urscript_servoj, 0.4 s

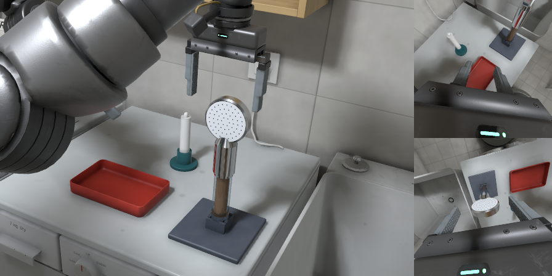R joints -32 137 36 114 -67 33 159, 457 -383 303, 0 0 -100, 18 98 0, 110. L joints 105 1 -102 102 -43 -16 -67, 512 -156 226, 33 -58 -74, -94 -28 -20, 50. Torso joints 769. Base. Camera -280 -548 608, 86 22 -46, 28 -96 6
servoj([-0.5609, 2.3955, 0.6333, 1.9832, -1.1667, 0.5677, 2.7668]) # right
rq_move(0) # right
servoj([1.8377, 0.0142, -1.7873, 1.7812, -0.7552, -0.2736, -1.1774]) # left
rq_move(139) # left
set_torso([0.769])
set_base([0.000, 0.000, 0.0000])

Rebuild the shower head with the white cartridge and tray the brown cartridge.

servoj([-0.5596, 2.3945, 0.6327, 1.9847, -1.1667, 0.5676, 2.7661]) # right
servoj([1.7191, 0.0245, -1.7658, 1.7274, -0.6483, -0.4038, -1.0188]) # left
set_base([0.000, 0.000, -0.0002])
